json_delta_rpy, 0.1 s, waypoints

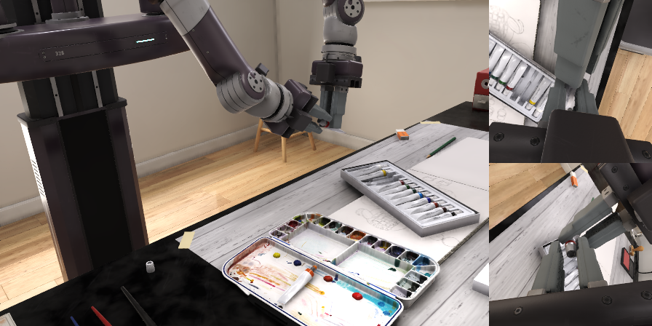R 396 303 157, -1 89 -46, 44 42 79, 21. L 397 337 146, 9 -28 -96, -100 -5 -8, 16. Camera 960 -343 427, -72 57 -38, 64 76 -7

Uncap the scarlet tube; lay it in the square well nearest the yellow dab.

{"right": {"position": {"x": 0.9, "y": -0.5, "z": 0.3}, "rotation": {"roll": -7.7, "pitch": 35.4, "yaw": -21.9}}, "left": {"position": {"x": 0.1, "y": -0.3, "z": 0.2}, "rotation": {"roll": 0.0, "pitch": 0.5, "yaw": -0.4}, "grip": 0.13}}
